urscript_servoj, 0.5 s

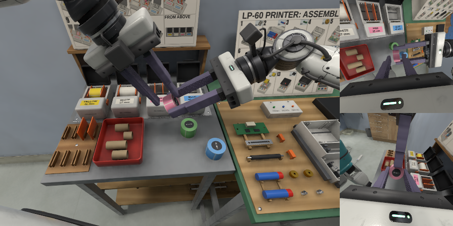R joints 83 34 -82 95 -47 56 -59, 419 66 149, -24 83 -50, 96 28 0, 49. L joints 112 53 -92 118 112 -67 82, 413 87 178, 15 -48 -87, 24 -83 50, 39. Torso joints 284. Base. Head 12 49. Camera 146 16 427, 65 14 -75, 21 -98 0
servoj([1.4549, 0.5960, -1.4344, 1.6597, -0.8129, 0.9738, -1.0376]) # right
rq_move(157) # right
servoj([1.9469, 0.9181, -1.6079, 2.0623, 1.9593, -1.1734, 1.4325]) # left
rq_move(176) # left
set_torso([0.284])
set_base([0.000, 0.000, 0.0000])
set_head([0.2130, 0.8478])

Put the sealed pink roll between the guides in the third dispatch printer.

rq_move(176) # right
servoj([1.9337, 0.9100, -1.6126, 2.0628, 1.9489, -1.1628, 1.4353]) # left
rq_move(228) # left
set_base([0.000, 0.000, 0.0003])
